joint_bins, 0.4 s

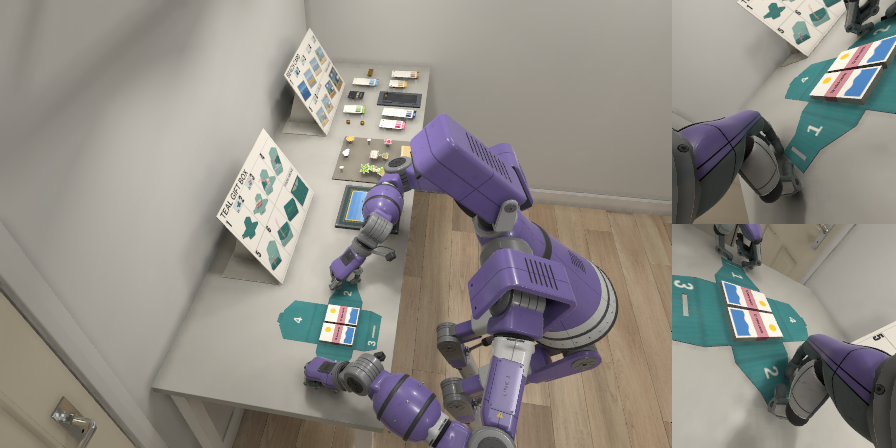R joints 94 41 -74 126 40 -78 46, 475 -47 2, 4 -9 -99, 84 54 -2, 6, tips 23 33 104, 18 65 108, 6 43 74, -10 40 66. L joints 55 65 -26 116 59 -54 4, 522 267 -3, 15 3 -99, -84 52 -11, 8, tips 23 -30 105, 18 -65 108, 7 -43 74, -10 -40 66. Torso joints 314. Base. Camera 398 848 1163, 8 -70 -71, -100 -6 -4

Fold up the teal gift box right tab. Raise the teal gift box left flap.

121 132 128 136 110 136 134 26 125 125 130 128 128 128 128 128 128 128 128 128 128 128 128 128 129 128 128 25 123 130 129 128 128 128 128 128 128 128 128 128 128 128 128 128
